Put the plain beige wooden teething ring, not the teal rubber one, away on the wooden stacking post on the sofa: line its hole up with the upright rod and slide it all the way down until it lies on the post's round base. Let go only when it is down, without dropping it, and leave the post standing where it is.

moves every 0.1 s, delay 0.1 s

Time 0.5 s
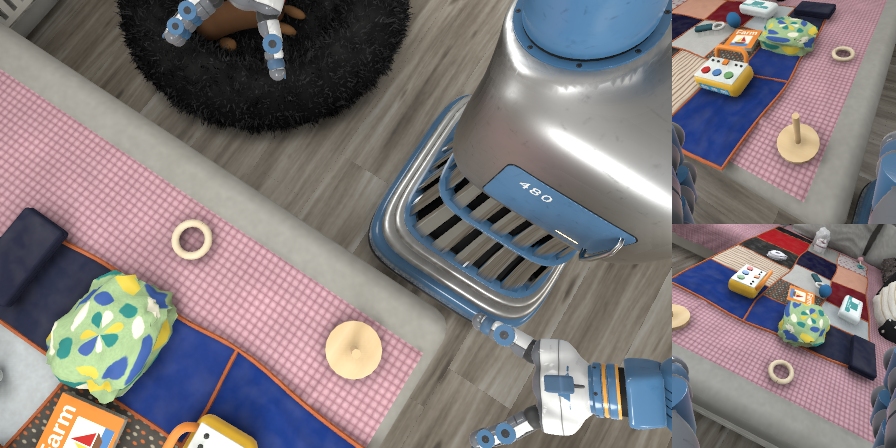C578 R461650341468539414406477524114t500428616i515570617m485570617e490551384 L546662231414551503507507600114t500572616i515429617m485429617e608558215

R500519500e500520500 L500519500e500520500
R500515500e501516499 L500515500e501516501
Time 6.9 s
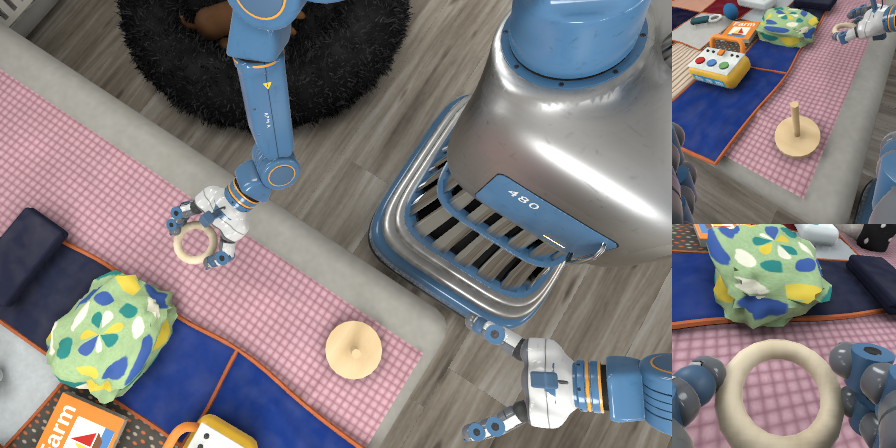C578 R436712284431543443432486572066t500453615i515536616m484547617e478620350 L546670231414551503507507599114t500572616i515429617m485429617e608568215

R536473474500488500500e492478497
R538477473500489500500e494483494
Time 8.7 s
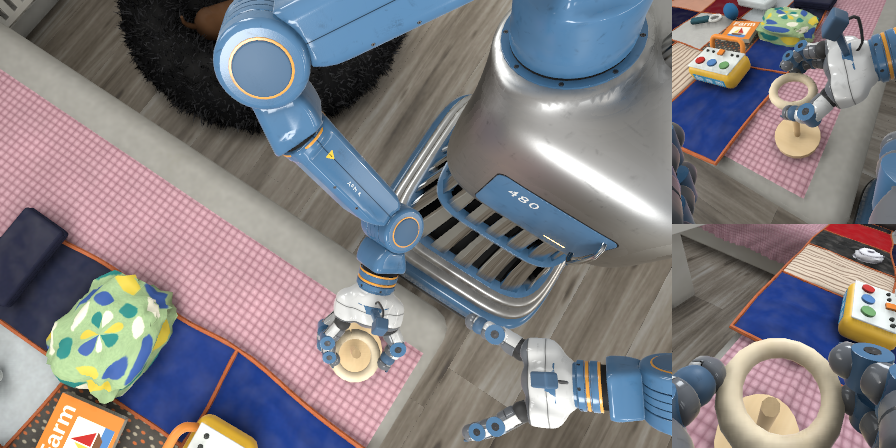C578 R506696237478544413403486518066t500453615i515536616m485547617e479615319 L546670231414551503507507600114t500572616i515429617m485429617e608568215

hold
R500507502
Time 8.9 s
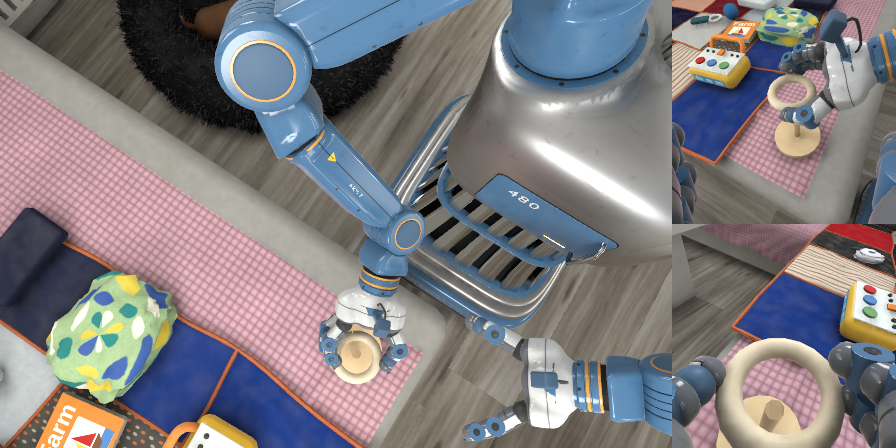C578 R506696237478544413403486518066t500453615i515536616m485547617e479615319 L546670231414551503507507600114t500572616i515429617m485429617e608568215

R501515502
R501524502499500500500
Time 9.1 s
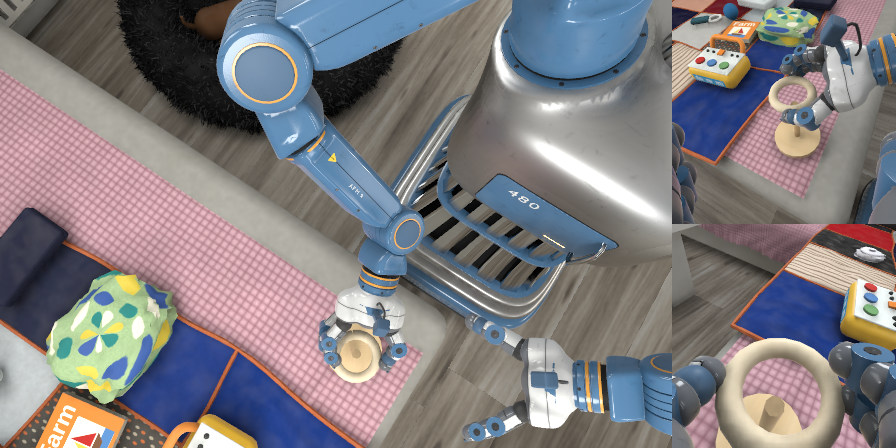C578 R506699237478544413403486518066t500453615i515536616m485547617e480618319 L546670231414551503507507600114t500572616i515429617m485429617e608568215

R500531501e510526502
R500536501e513529502
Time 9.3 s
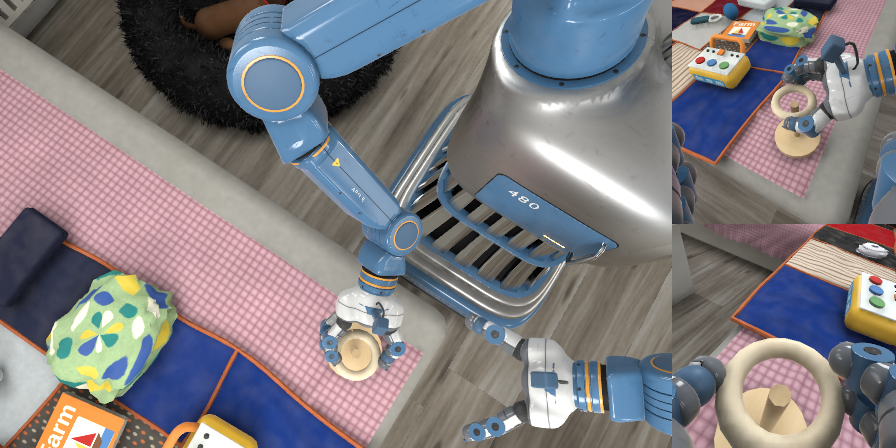C578 R506706237478543413403486518066t500453615i515536616m485547617e482624319 L546670231414551503507507600114t500572616i515429617m485429617e608568215

R500538501e515529499
R501538501e517528498
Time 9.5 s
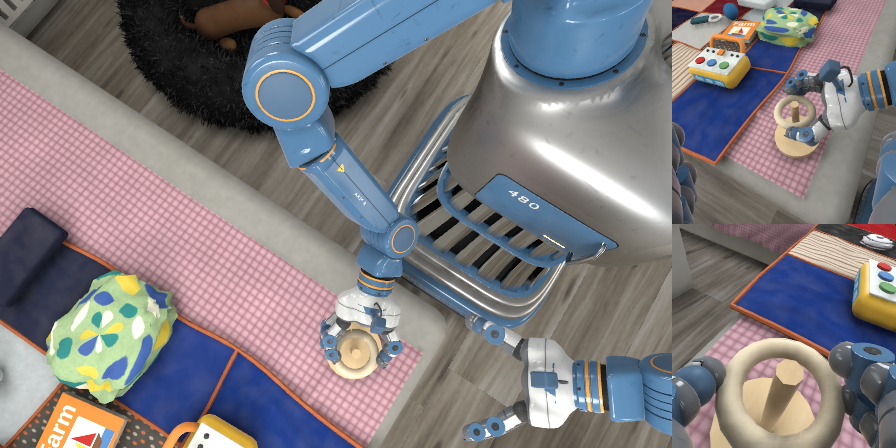C578 R506715237478543413403486518066t500453615i515536616m485547617e485630319 L546670231414551503507507600114t500572616i515429617m485429617e608568215

R501536501
R500529500
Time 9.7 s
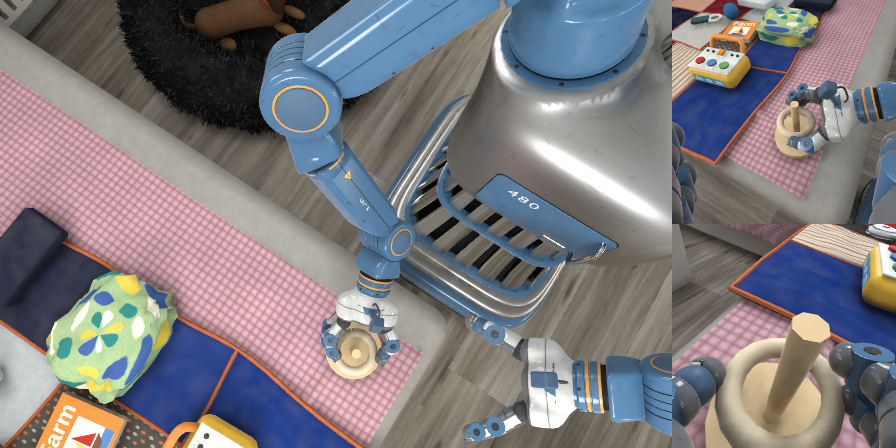C578 R506723237478543413403486518066t500453615i515536616m485547617e489636319 L546670231414551503507507600114t500572616i515429617m485429617e608567215

R500523500
R500516501
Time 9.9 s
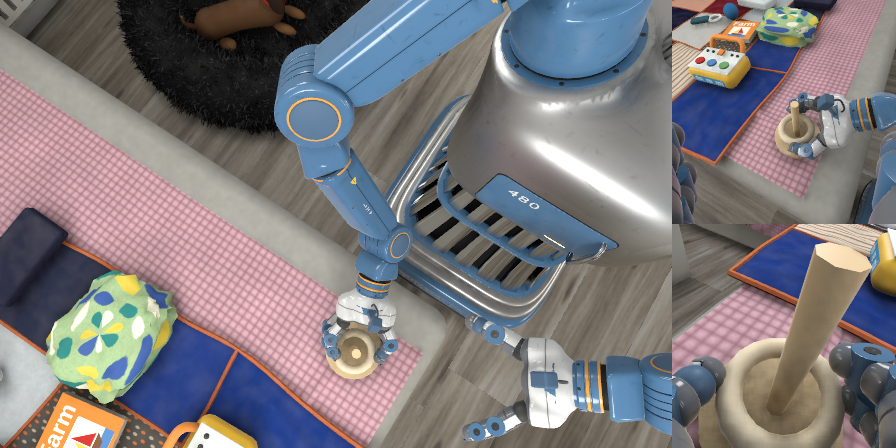C578 R507727237478543413403486518066t500453615i515536616m485547617e491638318 L546670231414551503507507600114t500572616i515429617m485429617e608568215

R500510501
R500504500
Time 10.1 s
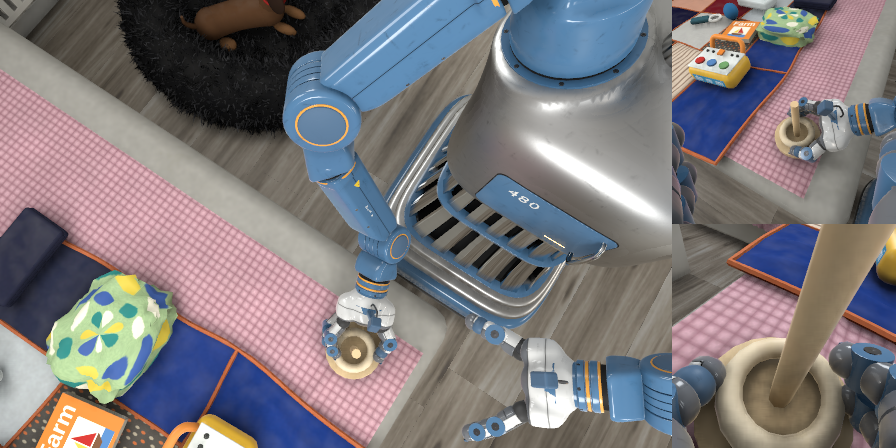C578 R506731237478543412403486518066t500453615i515536616m485547617e494641317 L546670231414551503507507600114t500572616i515429617m485429617e608568215

hold
hold
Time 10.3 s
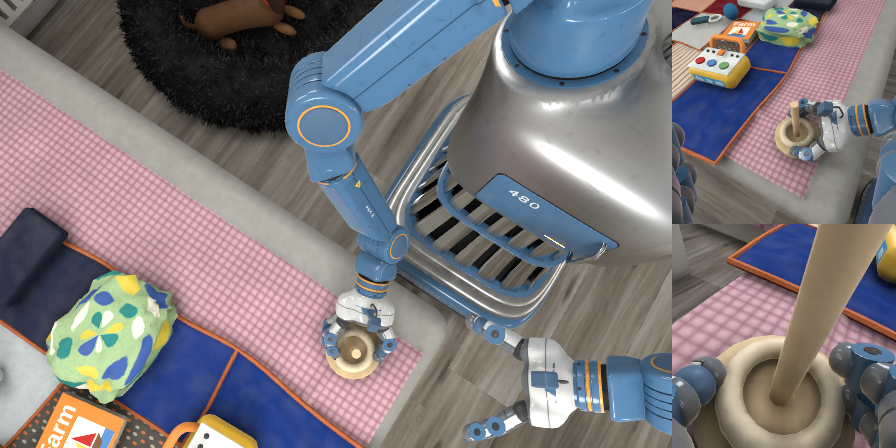C578 R507731237478543412403487518066t500453615i515536616m485547617e494642317 L546670231414551503507507600114t500572616i515429617m485429617e608568215

Rt500504500m500494500
R500500500t500499500m500499500
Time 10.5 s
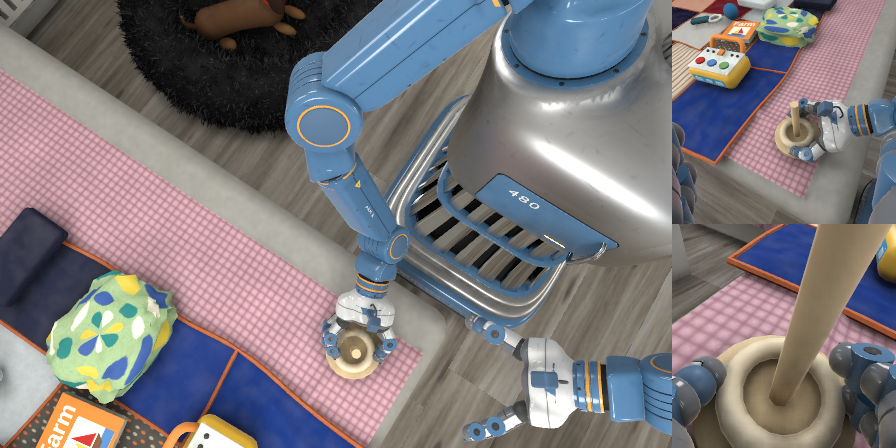C578 R507731237478543412403487518066t500453615i515536616m485547617e494642318 L546670231414551503507507600114t500572616i515429617m485429617e608568215

Ri500501500m500501500
Rt500498500i500502500m500501500
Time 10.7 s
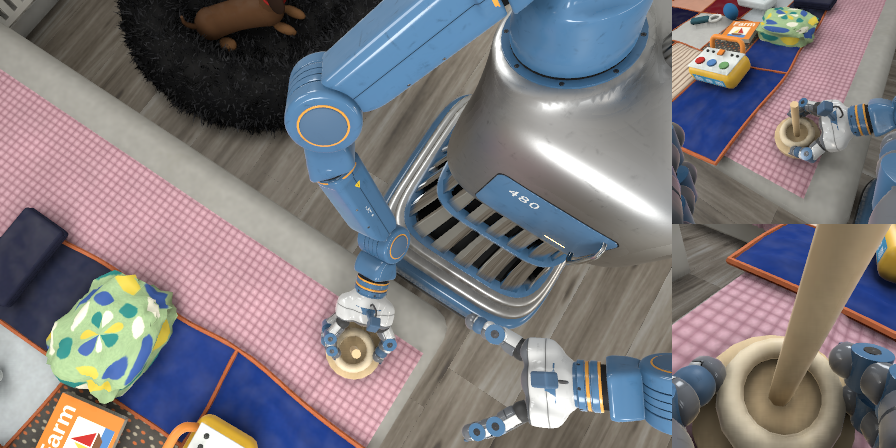C578 R506731237478543413403487518067t500452615i515536616m485548617e494641318 L546670231414551503507507600114t500572616i515429617m485429617e608568215

Rt500497500i500503500m500501500
Rt500496500i500504500m500502500
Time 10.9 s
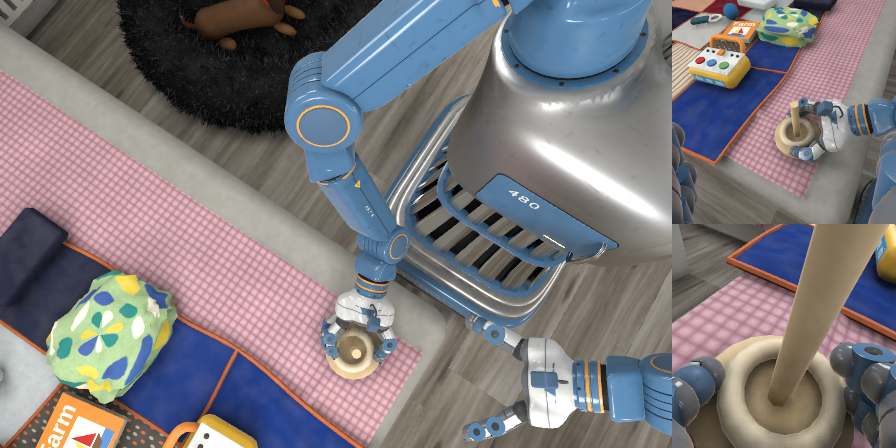C578 R506731237478543413403487518069t500452615i515538617m485550617e494641317 L546670231414551503507507600114t500572616i515429617m485429617e608568215

Rt500490500i500514501m500508500
Rt500487500i500516501m500510500
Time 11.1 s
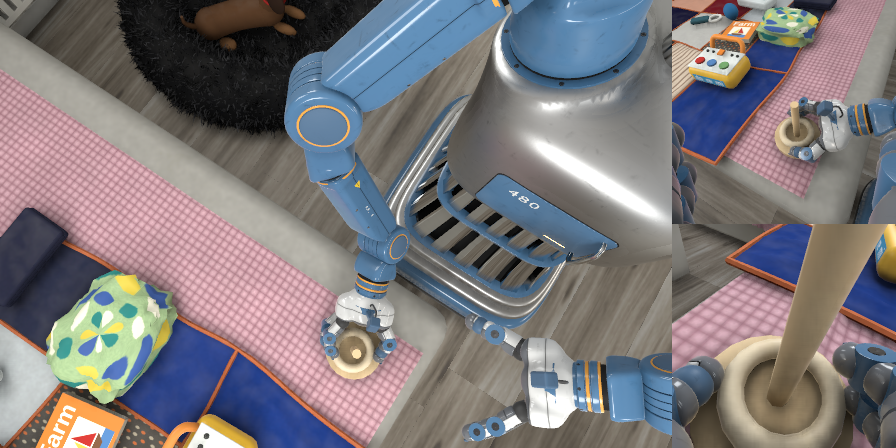C578 R506730237478543413403486518074t500450615i515541617m485552618e494641317 L546670231414551503507507600114t500572616i515429617m485429617e608568215

Rt500486500m500506500
Rt500493500i500508500m500501500
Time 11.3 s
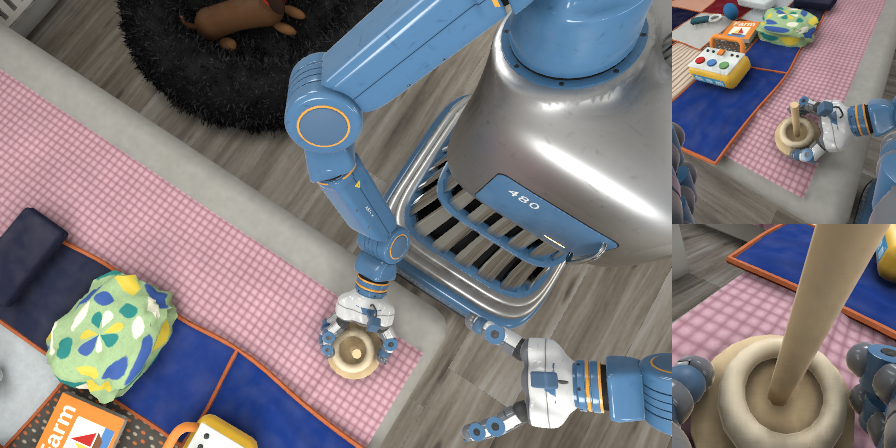C578 R506731237478543413403486518091t500441616i515551618m485557618e494641317 L546670231414551503507507600114t500572616i515429617m485429617e608568215

Rm500498500
R500498500t500499500i500506500m500502500
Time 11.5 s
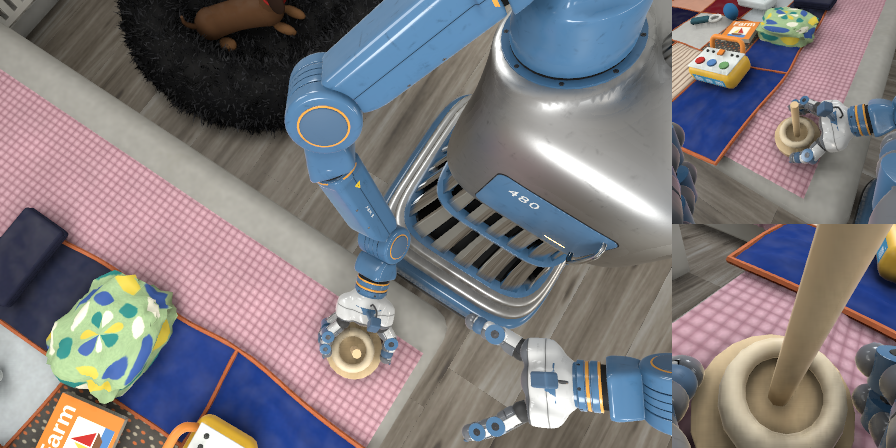C578 R506731237478543413403486518095t500438616i515554618m485557618e494641317 L546670231414551503507507600114t500572616i515429617m485429617e608568215

R501492503t500501500
R502485506t500499500i500506499m500504499
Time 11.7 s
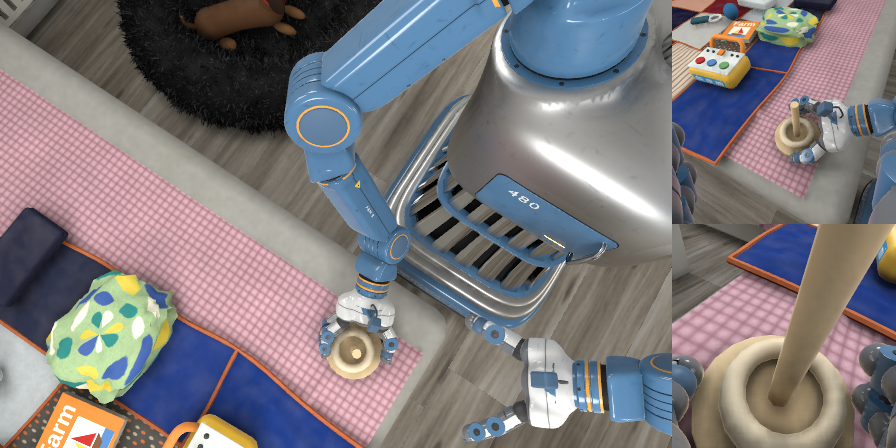C578 R507729238478543413403486518097t500438616i515557618m485558618e493640318 L546670231414551503507507600114t500572616i515429617m485429617e608568215

R502477511t500498500i500505499m500505499
R504470515i500504500m500503500e482480514
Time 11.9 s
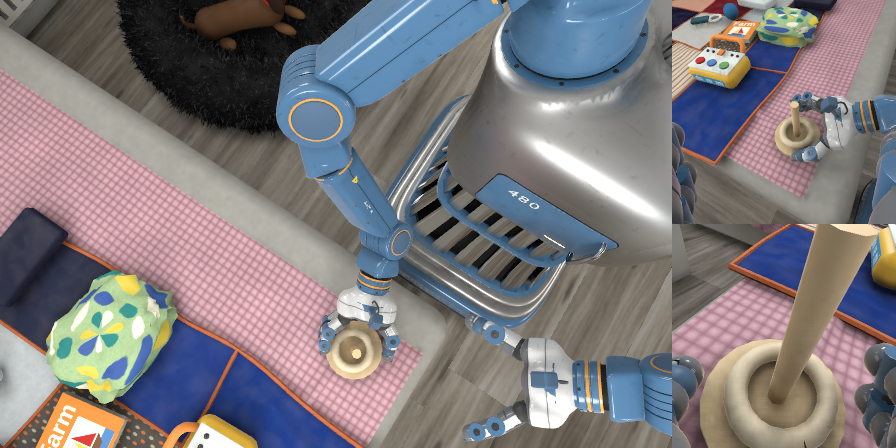C578 R507726239478543413403486518099t500438616i515559618m485560617e491639318 L546670231414551503507507600114t500572616i515429617m485429617e608568215

R504464519t500497500i500505500m500504500e480477517
R505462521e481475517
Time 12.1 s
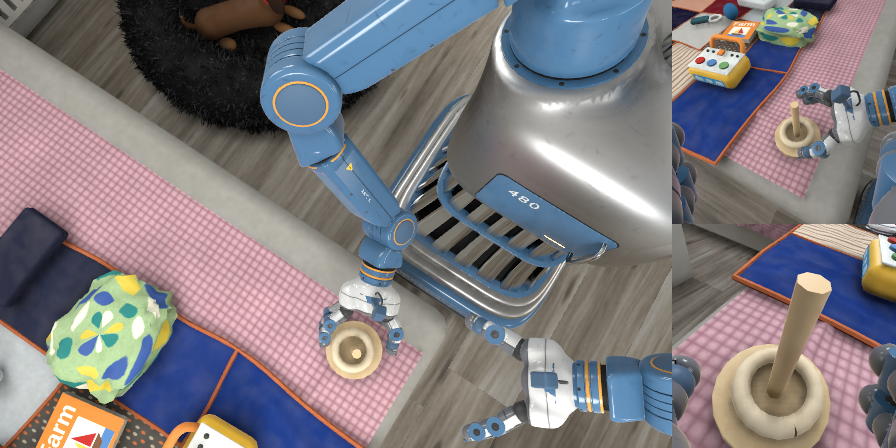C578 R508719243478544413403486518103t500436616i515562617m485562617e487635321 L546670231414551503507507600114t500572616i515429617m485429617e608568215

R505465520i500502500e484476515
R505470517e488480512
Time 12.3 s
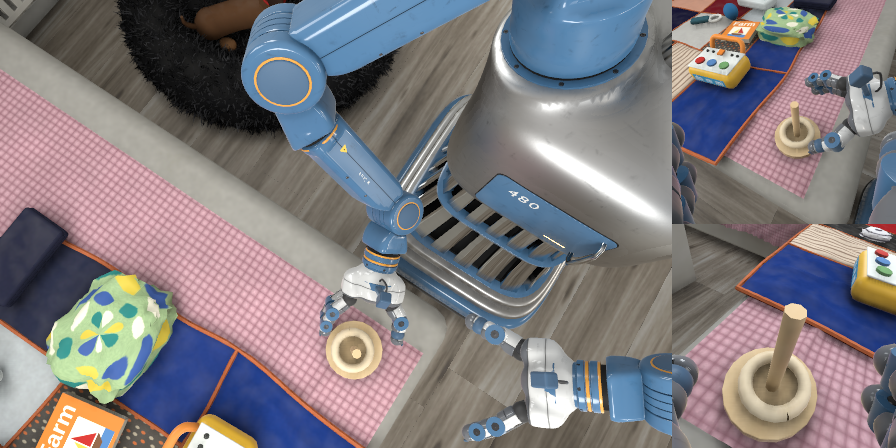C578 R509709249478544413403486518107t500434616i515565617m485564617e481626327 L546670231414551503507507600114t500572616i515429617m485429617e608567215

R504479513
R502487509
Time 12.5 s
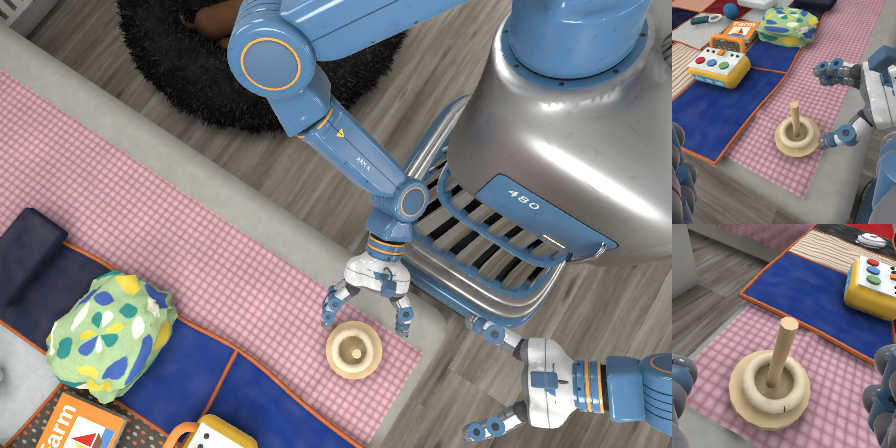C578 R510704252478544413403486518107t500434616i515565617m485564617e480624328 L546670231414551503507507600114t500572616i515429617m485429617e608568215

R501493504
hold
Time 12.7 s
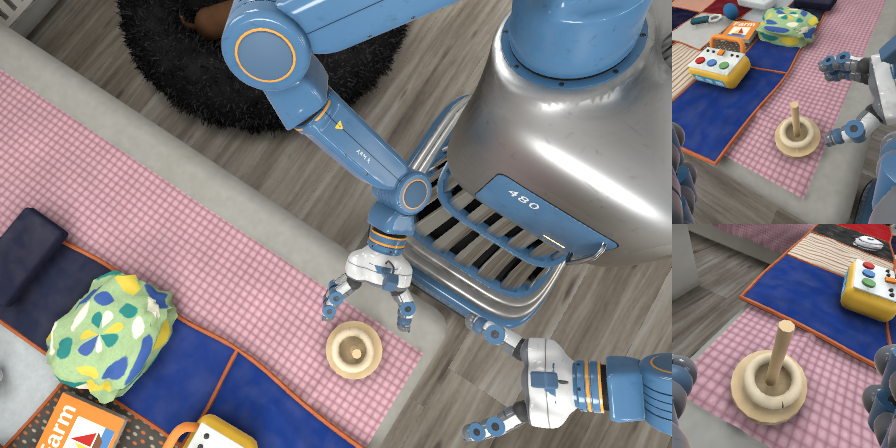C578 R511702253478543413403486518108t500434616i515565617m485564617e479621329 L546670231414551503507507600114t500572616i515429617m485429617e608568215

hold
R500500500
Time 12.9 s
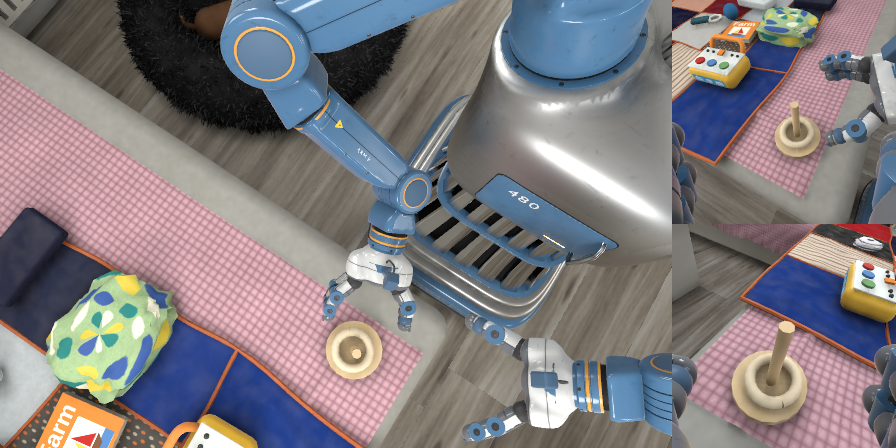C578 R511702253478543413403486518108t500434616i515565617m485564617e479621329 L546670231414551503507507600114t500572616i515429617m485429617e608568215

hold
hold
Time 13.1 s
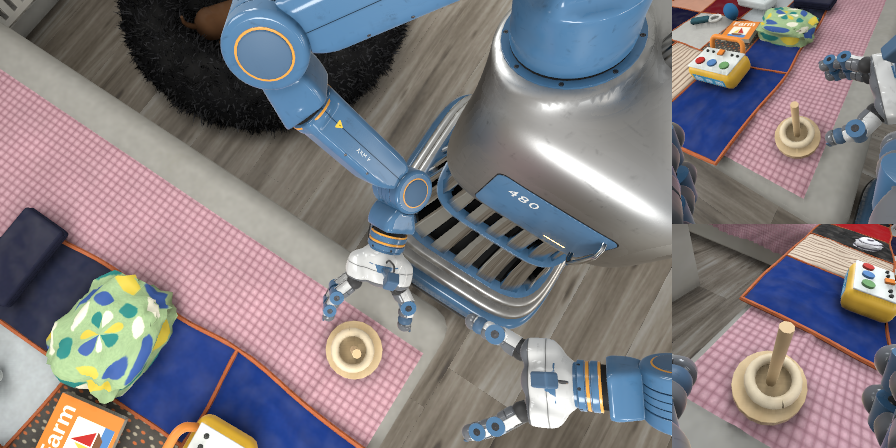C578 R511702253478543413403486518108t500434616i515565617m485564617e479621329 L546670231414551503507507600114t500572616i515429617m485429617e608568215

hold
hold
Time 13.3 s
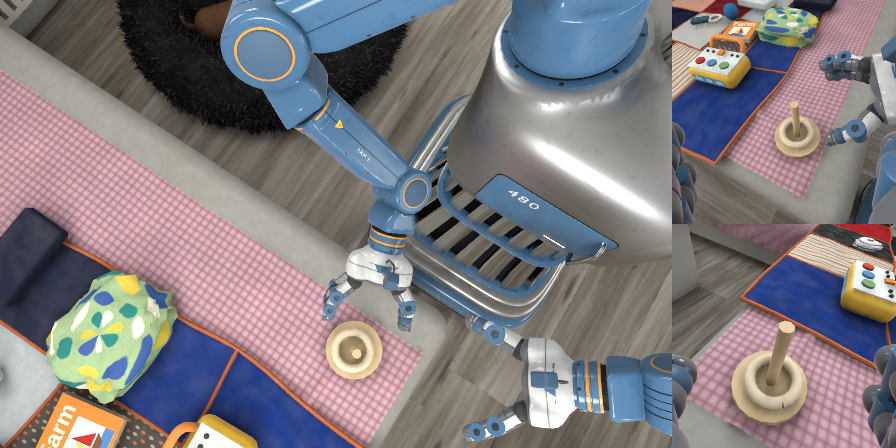C578 R511702253478543413403486518108t500434616i515565617m485564617e479621329 L546670231414551503507507600114t500572616i515429617m485429617e608568215

hold
hold
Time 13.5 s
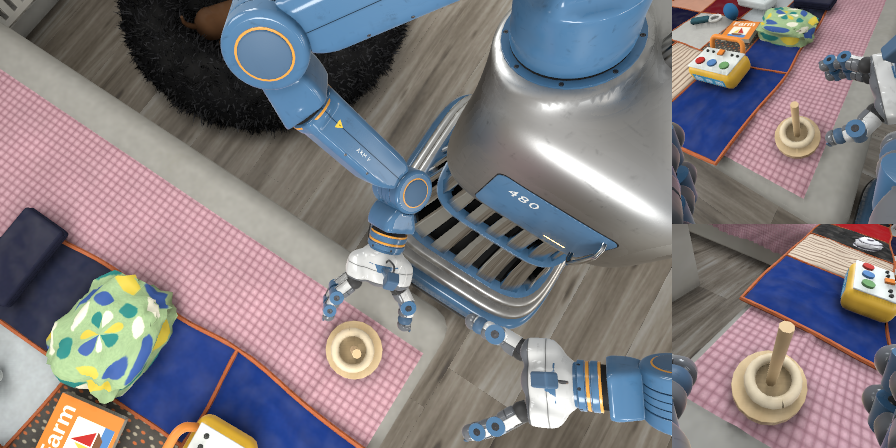C578 R511702253478543413403486518108t500434616i515565617m485564617e479622329 L546670231414551503507507600114t500572616i515429617m485429617e608568215

hold
hold
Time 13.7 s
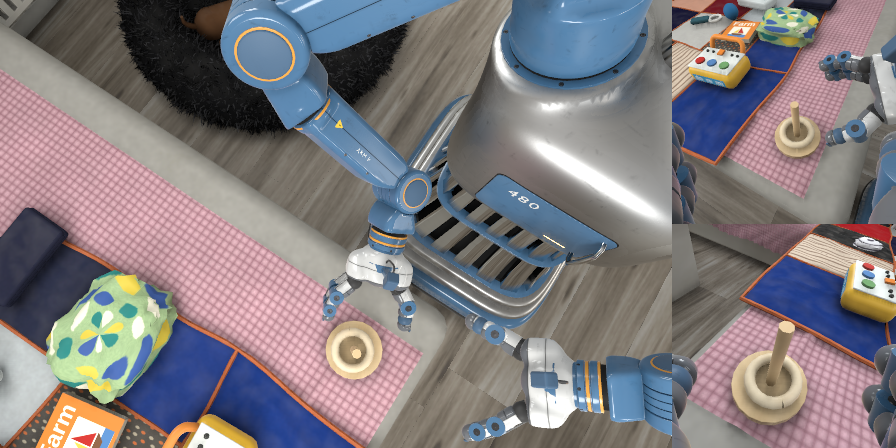C578 R511702253478543413403486518108t500434616i515565617m485564617e479622329 L546670231414551503507507600114t500572616i515429617m485429617e608568215

hold
hold
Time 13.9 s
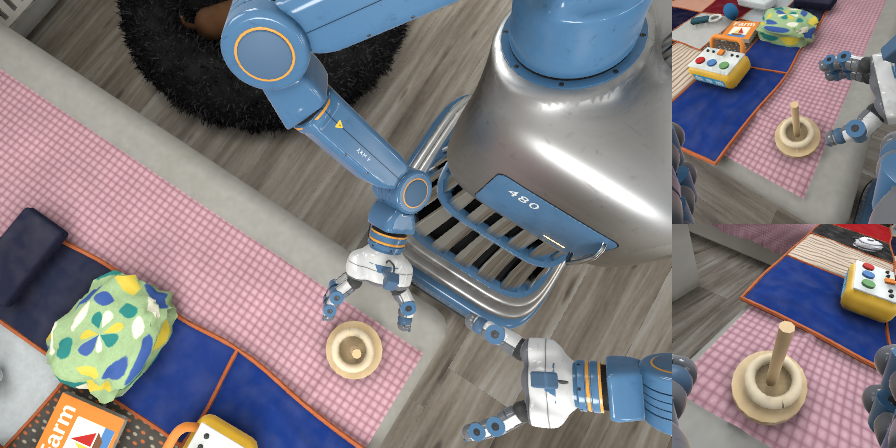C578 R511702253478543413403486518108t500434616i515565617m485564617e479622329 L546670231414551503507507600114t500572616i515429617m485429617e608568215

hold
hold
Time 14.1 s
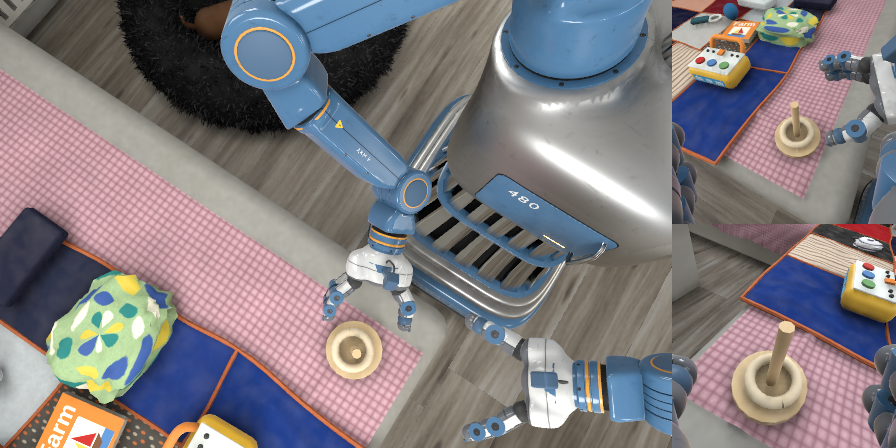C578 R511702253478543413403486518108t500434616i515565617m485564617e479622329 L546670231414551503507507600114t500572616i515429617m485429617e608568215

done
